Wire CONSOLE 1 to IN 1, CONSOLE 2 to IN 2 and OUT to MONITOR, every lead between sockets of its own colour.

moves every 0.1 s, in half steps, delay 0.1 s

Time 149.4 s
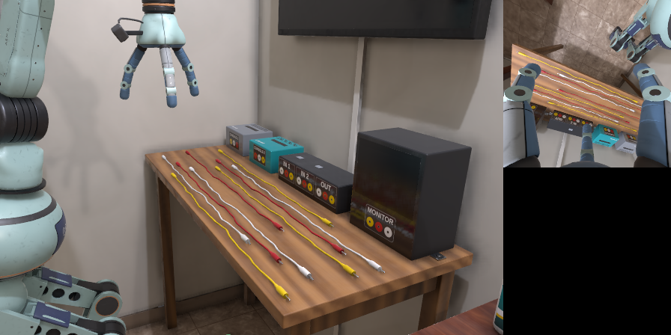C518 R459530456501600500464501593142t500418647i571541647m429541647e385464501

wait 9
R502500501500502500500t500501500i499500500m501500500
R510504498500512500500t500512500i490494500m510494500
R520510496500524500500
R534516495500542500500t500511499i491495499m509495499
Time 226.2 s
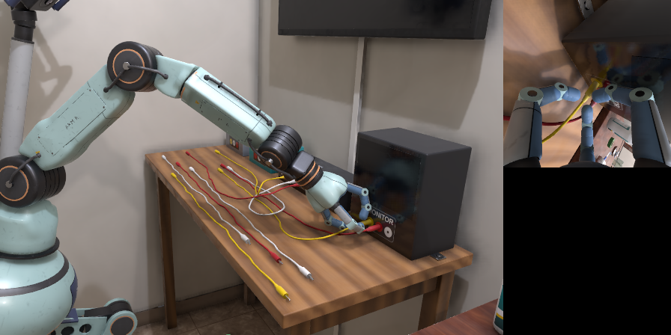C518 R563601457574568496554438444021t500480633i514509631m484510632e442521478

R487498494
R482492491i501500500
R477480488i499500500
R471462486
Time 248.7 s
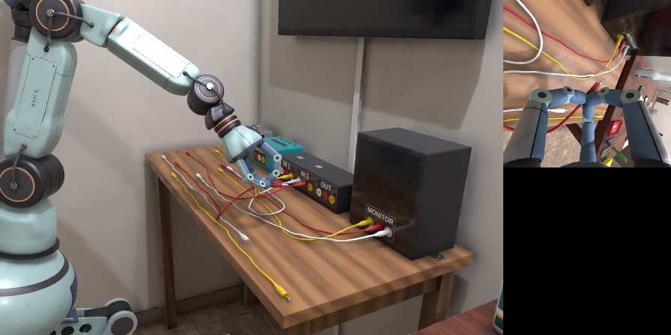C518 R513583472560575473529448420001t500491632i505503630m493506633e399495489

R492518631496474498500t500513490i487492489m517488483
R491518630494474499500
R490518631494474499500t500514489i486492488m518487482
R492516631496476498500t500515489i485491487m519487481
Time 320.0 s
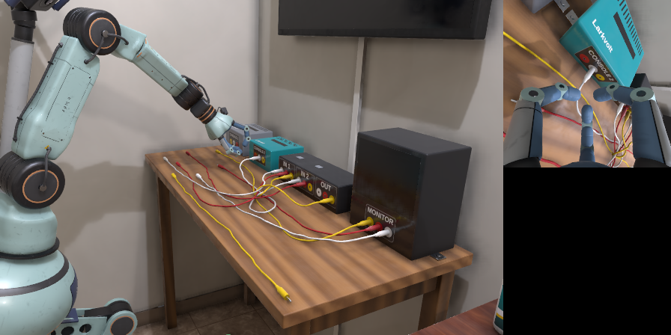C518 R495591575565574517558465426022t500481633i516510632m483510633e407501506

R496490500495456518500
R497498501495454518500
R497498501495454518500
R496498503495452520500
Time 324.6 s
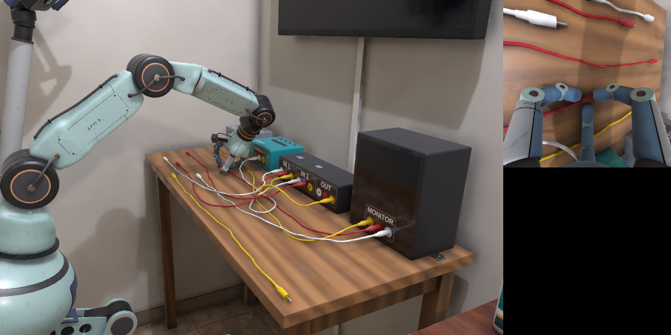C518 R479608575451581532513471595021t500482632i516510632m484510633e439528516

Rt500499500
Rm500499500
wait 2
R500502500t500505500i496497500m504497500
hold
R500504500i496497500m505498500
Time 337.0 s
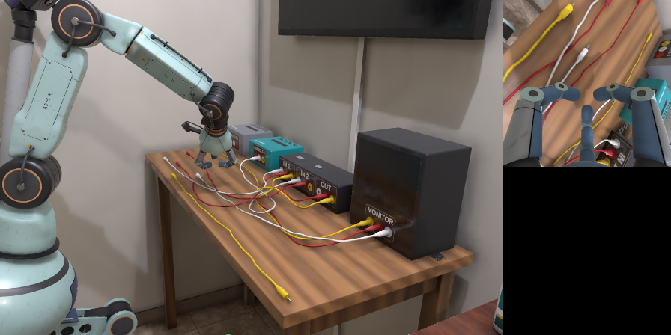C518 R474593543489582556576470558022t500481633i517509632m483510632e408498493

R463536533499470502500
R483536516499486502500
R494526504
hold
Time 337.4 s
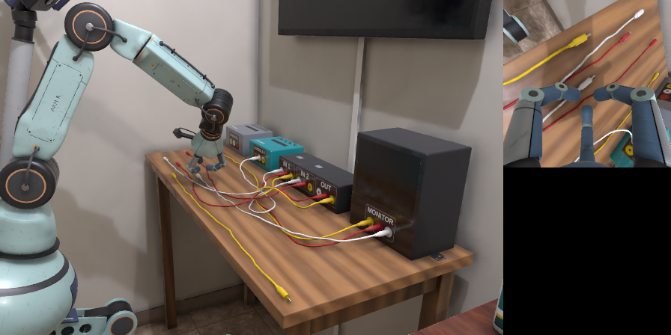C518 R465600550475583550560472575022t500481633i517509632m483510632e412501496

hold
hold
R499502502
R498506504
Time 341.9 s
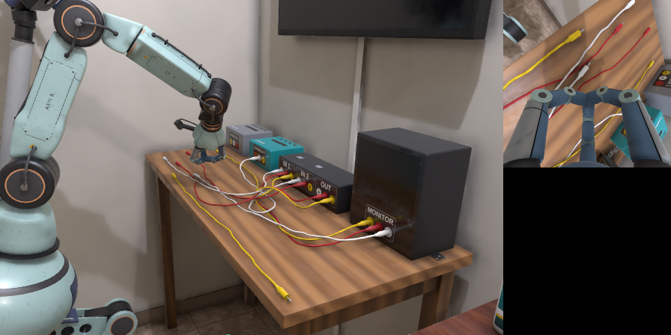C518 R468593547481584552567472569000t500493631i505501631m496505631e407498494

R500524500t500503495i492499491m506494491
R496534504500494500500t500491501i507507500m491502499
R490536511502490501500t500486502i512511502m486505501
R488530514502486501500t500488503m487505503
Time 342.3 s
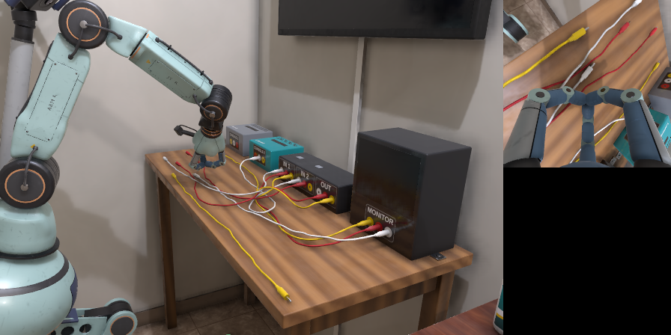C518 R467598548480584551565472571003t500488630i507504629m492505630e409499495

R489520512502486501500i508506503
R494510508t500499500i503501501
Rm499500500
Rt500501500
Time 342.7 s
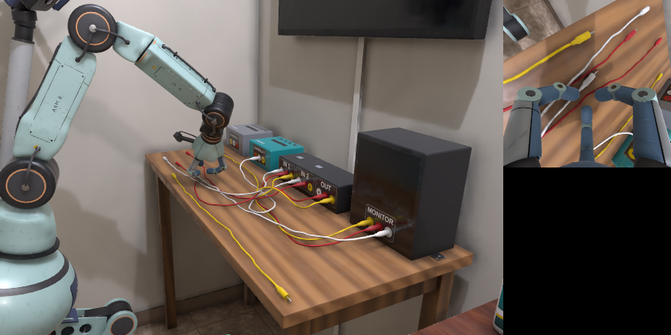C518 R465602550476583550560472575025t500479632i517511633m482510633e413501496

Rm501500500
hold
Rt500501500
Ri499499500m501500500
R497502501500496500500
R494504504498494499500
R494506504498494499500
R492506503498494499500
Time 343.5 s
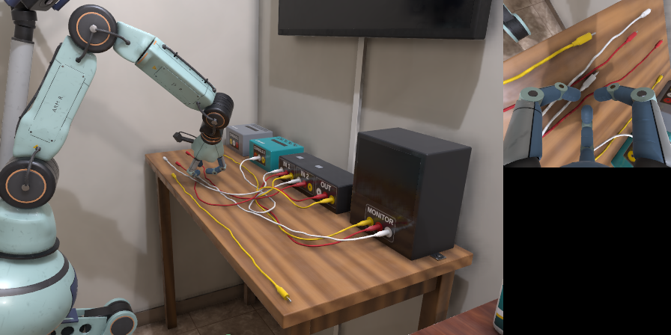C518 R465602550475583550558472577023t500481632i516510633m483510632e413501497

R492506503499492502500
R491506504499492502500
R493506505500494500500
R492504503499494497500
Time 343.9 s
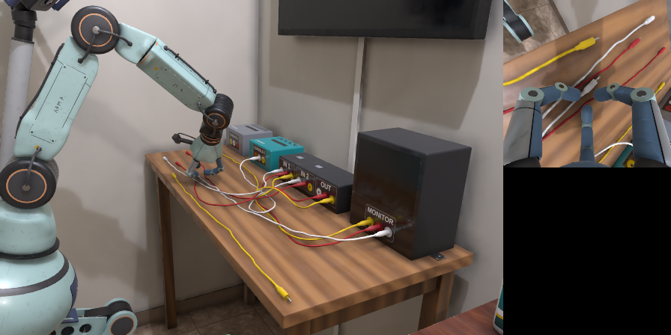C518 R463604551472583547554473580022t500481632i516510633m483510632e414502497

R494506504498494499500
R494508504500494500500
R496510503500496500500
R497508501
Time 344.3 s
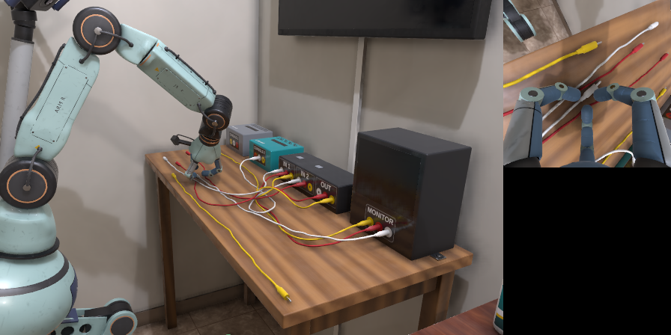C518 R461605552470584546550473582022t500481632i516510633m483510632e414502498

R498508499
R498510499
R500510500
R500510500
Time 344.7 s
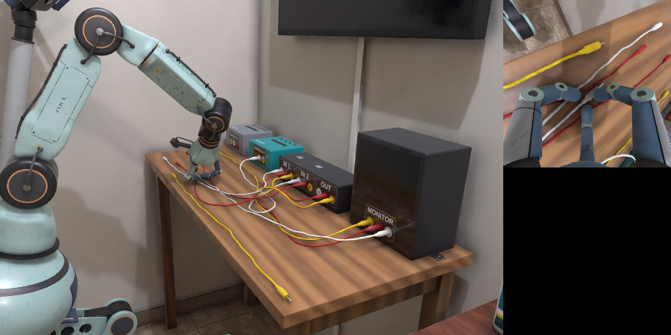C518 R461607552470584545550473583022t500481632i516510633m483510632e415503498

R500500500
hold
Rt500499501
R500500500t500499501
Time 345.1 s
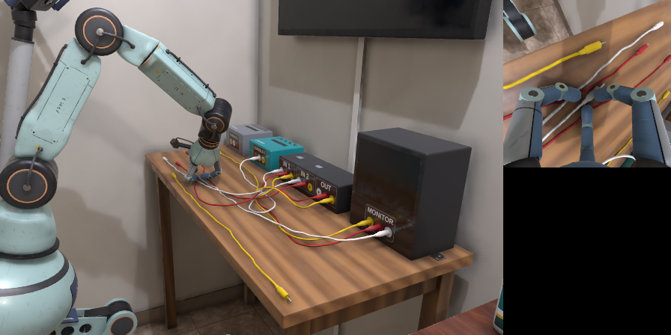C518 R461607552470584545550473583022t500481632i516510633m483510632e415503498

hold
Rt500499501
Rt500500501i499499500m501499500
R502502501t500505500i496497500m504498500
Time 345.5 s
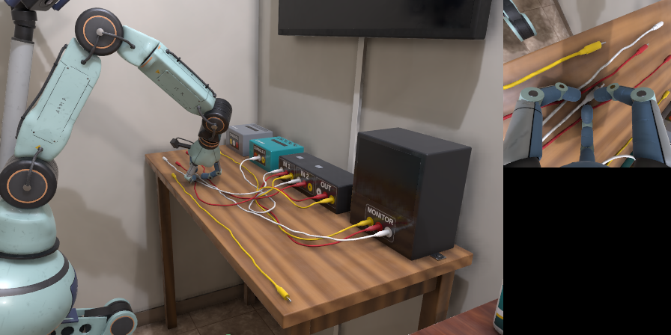C518 R461607552470584545550473583022t500481632i516510633m483510632e415503498

R504504502
R503504504t500505500i496497500m504498500
R503504504t500504500i496497500m504497500
R503506504t500504500i496498500m504497500
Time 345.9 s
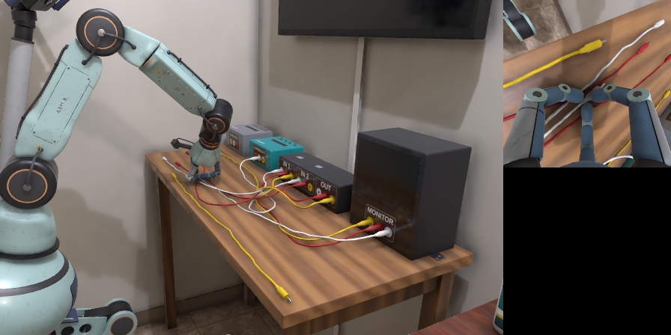C518 R461608552470584545550473583013t500486632i513507633m487508632e416503499

R504506502t500504500i495498500m504497500
R504506502t500503501i495498500m504498500
R504508504t500501500i498499499m502499499
Rt500504497i494496495m507496495
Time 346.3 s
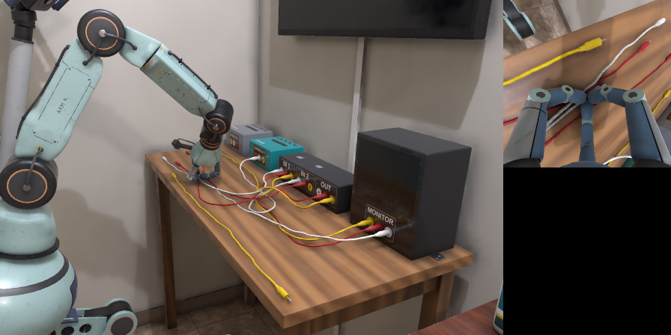C518 R462608552470584545550473583005t500489632i509505633m490506633e416503499

R503510504t500507495i490494492m511493491
Rt500508495i490494493m511493491
Ri492496495m510493492
hold
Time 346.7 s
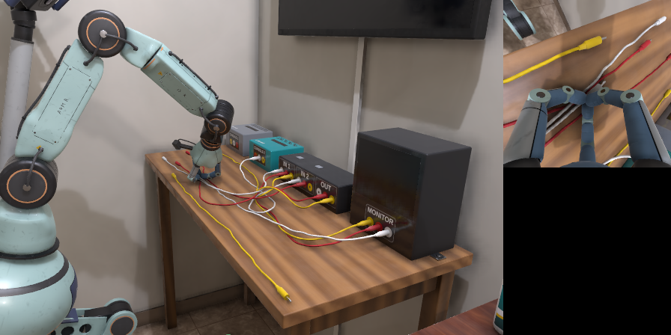C518 R462608552470584545550473582001t500490631i505503629m492506632e417504499

hold
R501490503t500509494i490494493m513492489
R502468501t500515490i484491486m519488482
R506438492t500516488i483490484m520487480
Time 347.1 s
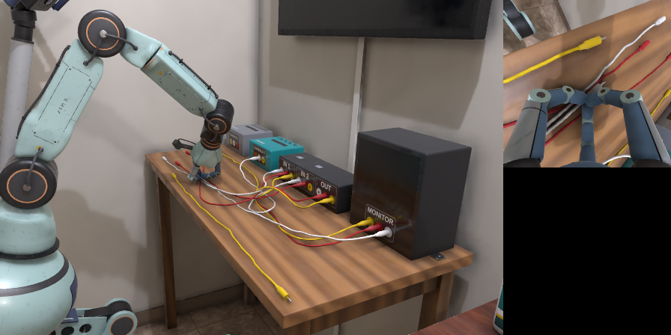C518 R462607552470584545550473582001t500490632i505503630m492506632e416504499

R516420481500506500500t500513491i486492489m517489485
R538430465500524500500i486491488m517488484
R557456450502544501500t500515489i484490485m519487481
R565480441503554499500i484491486m519488482
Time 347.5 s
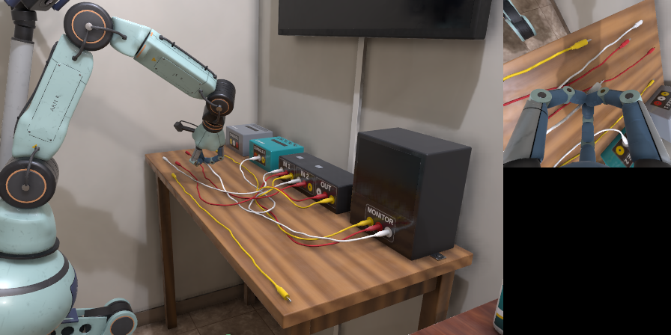C518 R466593548474584547556473578000t500491632i505503630m492506633e410500495

R567494442501556498500t500514489
R567500442501558498500t500516487i482489483m521486479
R566502444500556500500t500518485i480488480m523485476
R566500444500558500500i479488479m524485474
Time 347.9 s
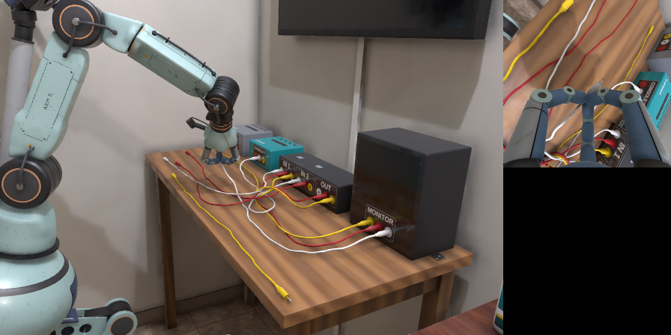C518 R481591536496583555583472549000t500491633i505503630m492506633e408498492

R566500444501558498500t500519484
R565500443501558498500
R566500444501558498500
R566500444501556498500
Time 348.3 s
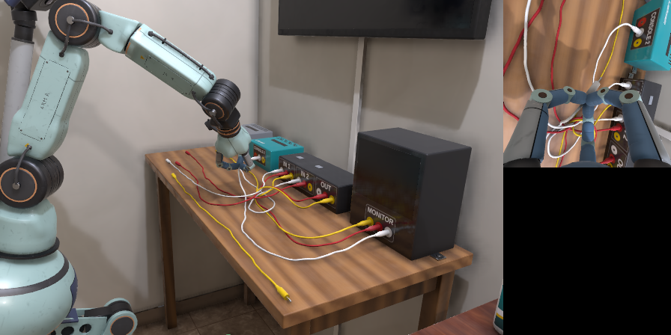C518 R496590524519583553595472509000t500491633i505503631m492506634e408498490

R565500443499556497500
R565502443499556497500
R565502443501558498500
R566500444501558498500
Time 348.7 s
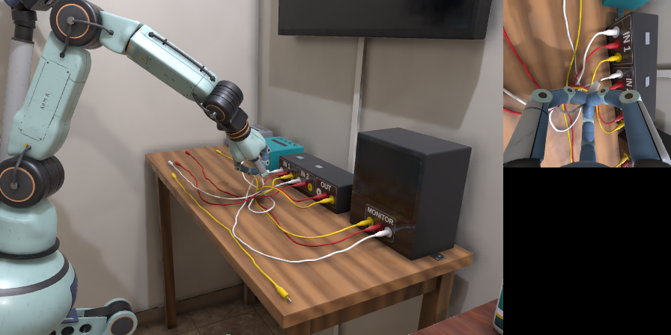C518 R511590511540582541591471469000t500492633i505503631m492506634e410499489

R565502446501556498500
R563514455499548497500
R558526469498538499500
R545536491500522500500
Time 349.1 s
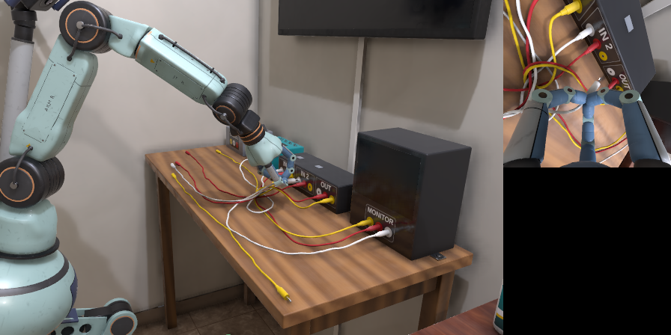C518 R526592498554581523571471436000t500492633i505503631m492506634e415501489

R533540505
R521534511498502499500
R515524510
R510512507
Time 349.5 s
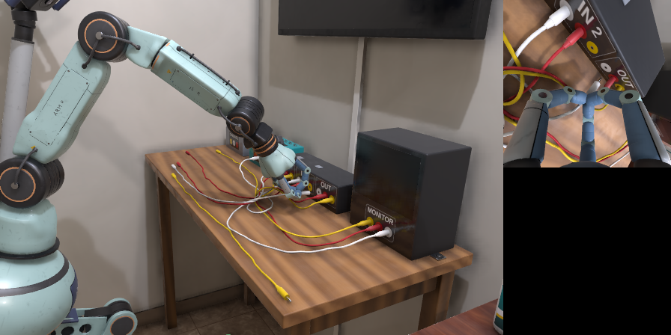C518 R534599498555582517564471429000t500492633i505503631m492506634e424506489

R505506503
hold
hold
hold
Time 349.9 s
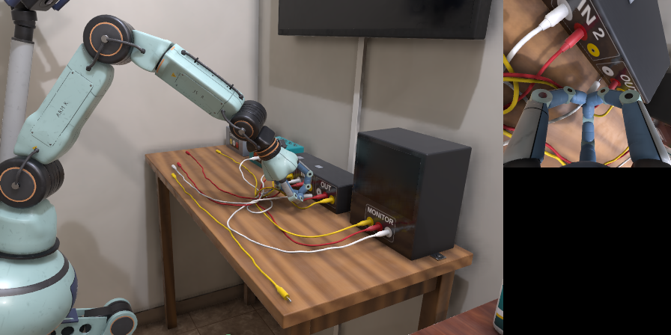C518 R535601499556581517564471429000t500492633i505503631m492506634e425507490

R502498501502500496500
R505498503504498493500
R506498505505498491500
R506500505505500491500
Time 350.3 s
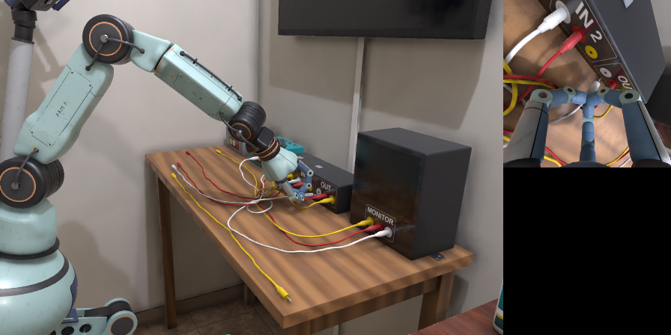C518 R536601499558579519563470429000t500492633i505503631m492506634e425507489

R509500505504500493500
R509500505
R509500505
R509498505
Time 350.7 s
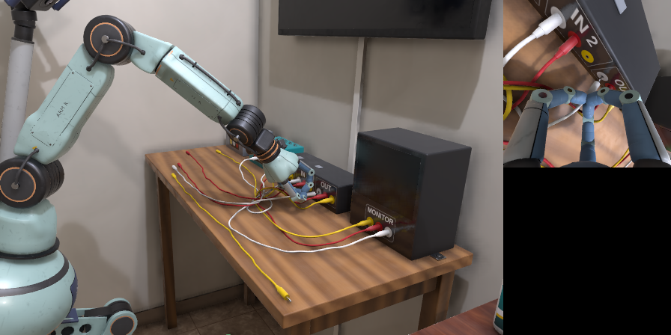C518 R537601500561577520562469428000t500492633i505503631m492506634e426507489

R500500500
hold
R500502500
hold
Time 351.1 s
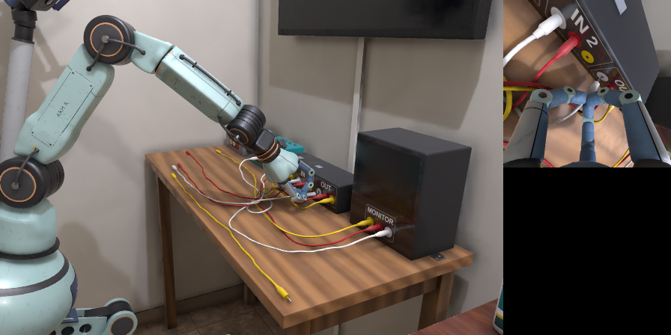C518 R537601500561576520562469428000t500492633i505503631m492506634e426507489

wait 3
R497500496501498498500t500518485m523485475
R496498496502496496500t500515489i483490485m519487481
R497498496503496495500t500514489i484490486m518487482
R502500501503496495500
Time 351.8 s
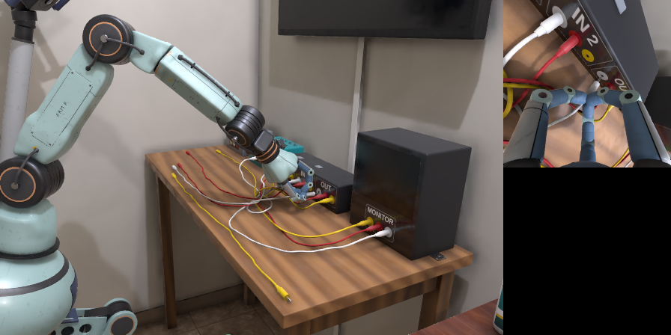C518 R537600500562575521563469429000t500492633i505503631m492506634e425507489

R505500503m519487482
R507500504
R509500505
R509500505
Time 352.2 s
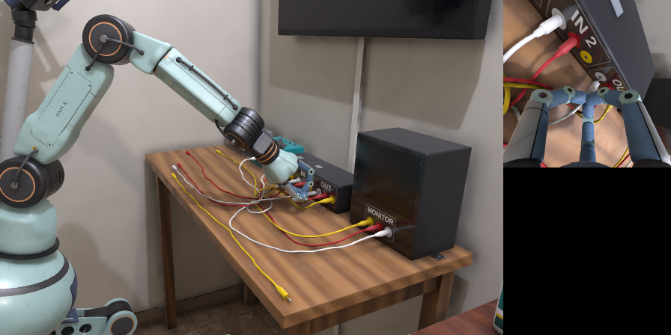C518 R538600500563574523563468430000t500491633i505503631m492506634e425507489

R509500505t500515488i483490484m520487480
R498500499t500517486i481489481m522486477
hold
hold
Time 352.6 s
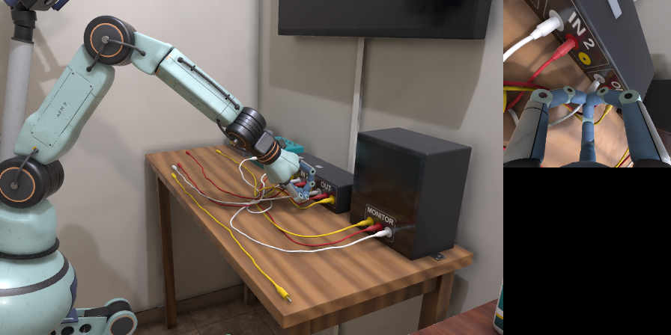C518 R538600500563574523563468430000t500491633i505503631m492506634e426508489

hold
hold
hold
R501502503501500498500t500518485i479488479m523485475
R503502504502500496500t500519484i479487478m524484474
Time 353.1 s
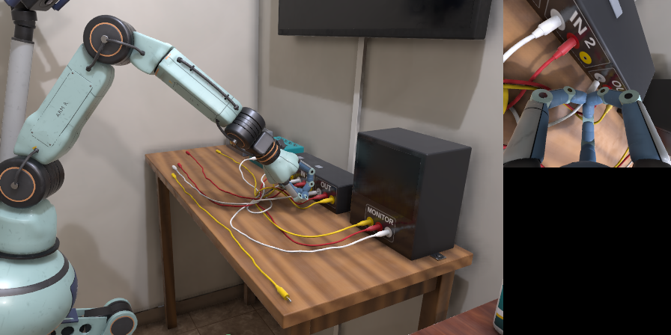C518 R538600500564574523563468430000t500492633i505503631m492506634e426507489

R506502505502500496500t500520482i477486475m526483470
R511502505t500521481i476486473m527483469
R514500507
R514500507
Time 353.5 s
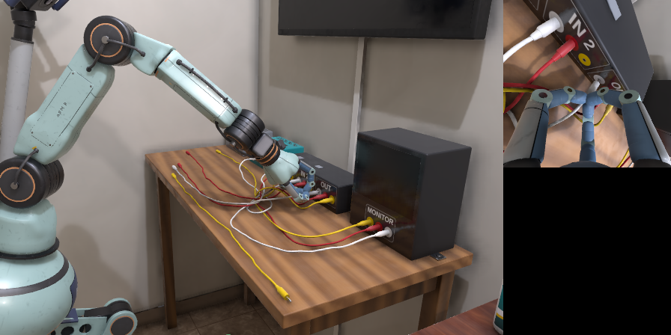C518 R539600501565572524563467429000t500492633i505503631m492506634e426508489

R516500508
R520502510
R521504511
R520504510
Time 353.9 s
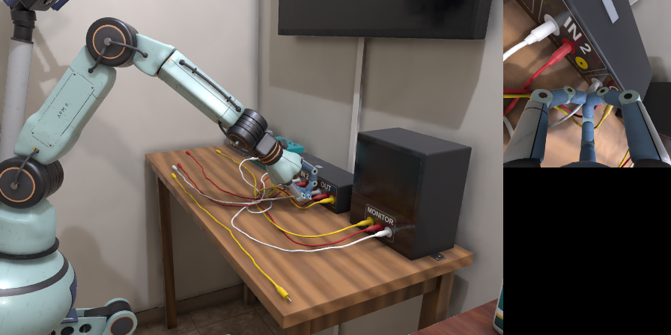C518 R541600502565572524563468429000t500491633i504503631m492506634e427509489

R523504512
R504502502500500500500
hold
R504502502
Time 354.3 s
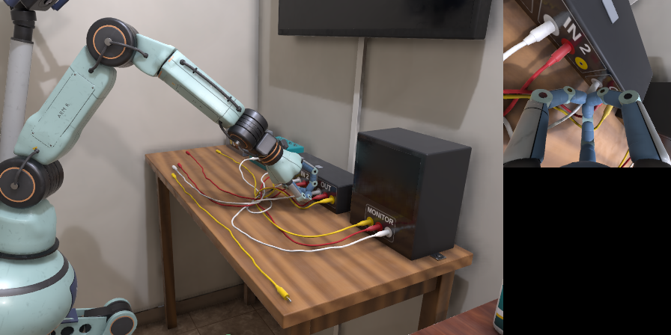C518 R541600502565573524563467429000t500491633i504503631m492506634e427509489

hold
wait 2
R500500500
hold
hold
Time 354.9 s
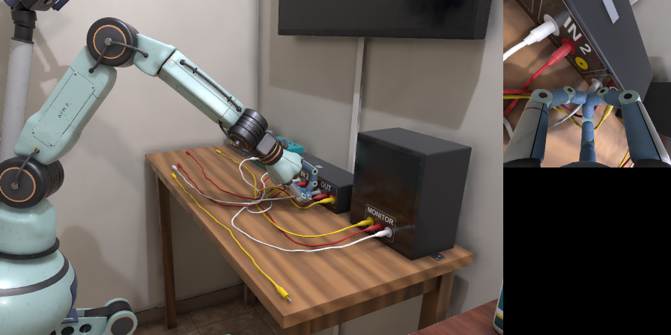C518 R541600502565572524563467429000t500492633i504503631m492506635e427509489

hold
Rt500521481m527483468
R502502501t500516485i481488480m522485475
R502500501t500504494i495497493m508493489
Rt500492500i509505500m495502497
Rt500489500i513507501m491504498
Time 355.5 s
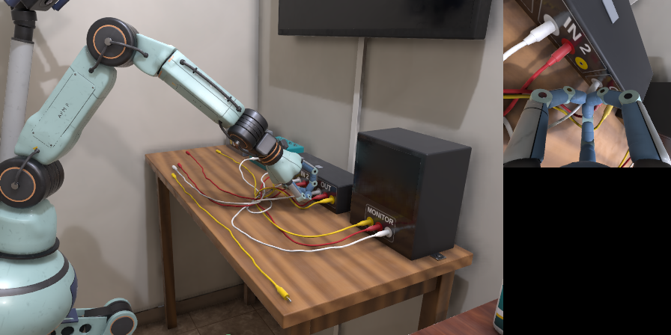C518 R541600502565572524563467429000t500491632i504503631m492506633e427509489

R502500501501500498500t500489501m490504500
Rt500495500i507504502m490504501
Rm492503502
hold
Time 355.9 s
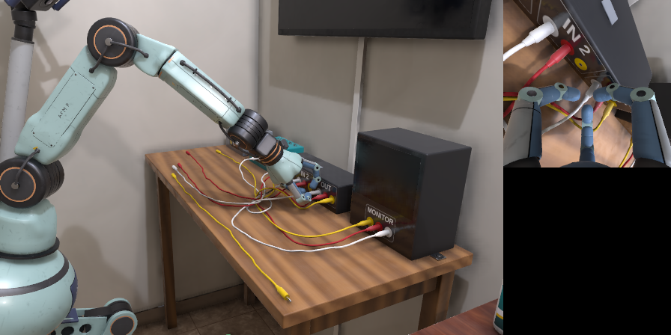C518 R541600502565572524562467429022t500480633i516509632m484509631e427509489

R495500497
R489500495
R484494492
R480486490m499500501
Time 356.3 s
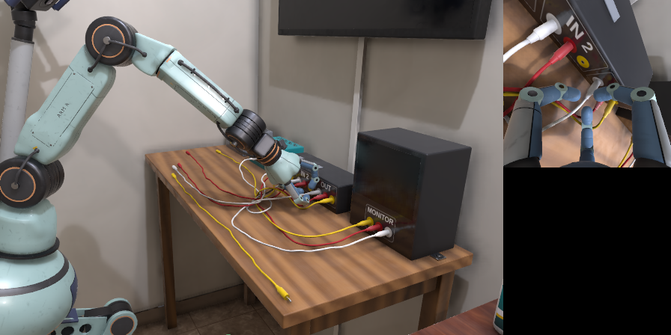C518 R539600501565572524562467429024t500481632i516510632m481511632e427508489

R473470486m501500501
R469456482m503499500
R466454456500514504500
R465462422499532511500m503499499
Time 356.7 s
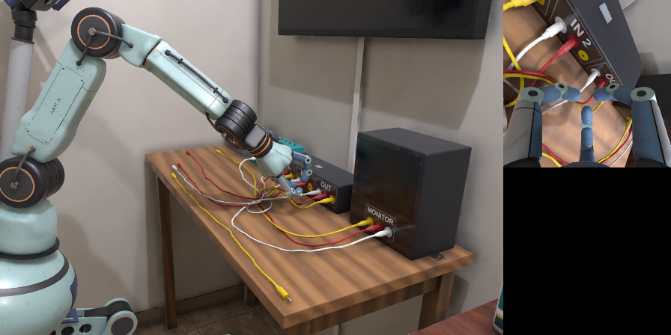C518 R533593497565572523561467428024t500481632i516510632m481511633e420504488

R470478400499546515500
R478494388498554517500
R481504383498556517500
R481506378498560517500
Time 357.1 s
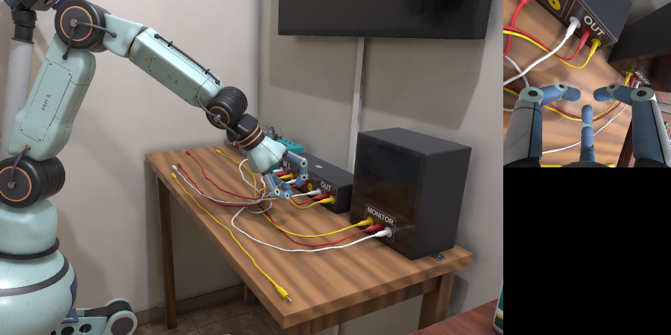C518 R527590475561579501537473411022t500481632i516510632m483510632e413500487

R481506378498560513500
R480508376497560510500
R479510373498562508500
R478510375497562505500
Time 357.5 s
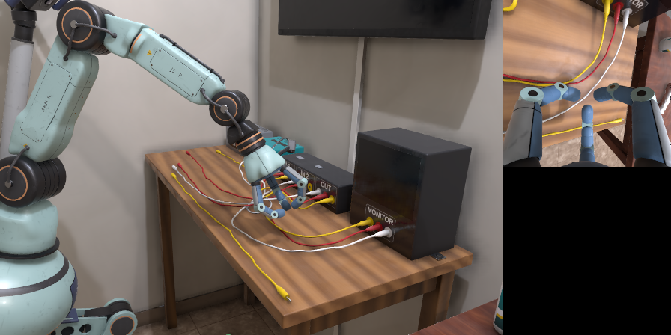C518 R522591448549584477498475403022t500481632i516510632m483510632e416501484

R478510375495562502500
R477512376494562499500
R480522389495556497500
R482534406495548497500
